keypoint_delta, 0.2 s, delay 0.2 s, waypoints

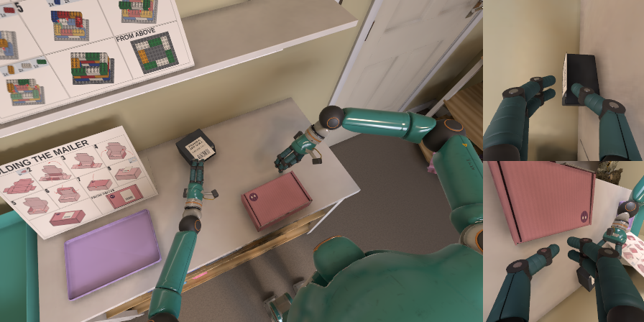R 137 753 403, -53 80 -27, -71 -60 -36, 12, tips 0 -15 145, 12 14 147, -12 14 147. L -167 810 440, 5 4 100, 0 100 -4, 24, tips 0 21 146, 12 -20 147, -12 -20 147. Base. Camera 891, -1 87 49, 100 1 0

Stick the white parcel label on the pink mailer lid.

R500500500503503501497498498t500500499i500501500m500500500 L501505534500501499500501499t500500500i500500500m500500500 B500500500
